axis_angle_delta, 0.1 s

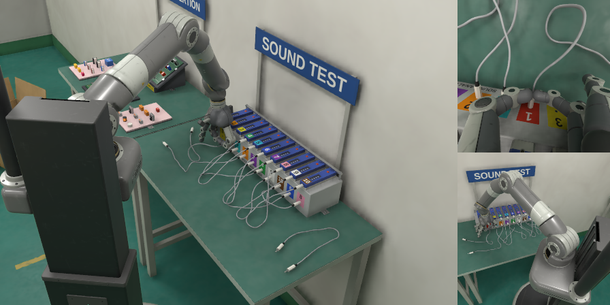R 635 -285 842, -3 -9 -100, 71 70 -9, 0, tips 0 -14 159, 30 101 174, 0 8 160, -30 101 174. Base. Camera -973 -442 1912, 82 7 -57, 9 -100 1

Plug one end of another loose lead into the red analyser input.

position: 0.3 -0.3 0.3; rotation: -0.54 -0.66 0.53 0.7; thumb: 0.0 0.3 -0.2; index: 0.0 0.0 0.0; middle: 0.0 -0.5 -0.3; ring: 0.0 0.0 0.0
base: 0.0 0.0 0.0
